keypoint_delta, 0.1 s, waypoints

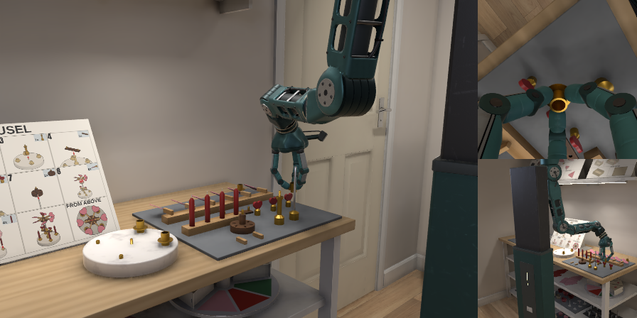R 149 275 1110, 11 99 2, -43 7 -90, 16, tips 0 -14 152, 15 9 153, -15 9 153. Base. Camera 1162, 0 18 98, 100 0 0

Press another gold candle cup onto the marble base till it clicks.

R478488497496499497515498520t500510495i486492493m513492493 B500500501
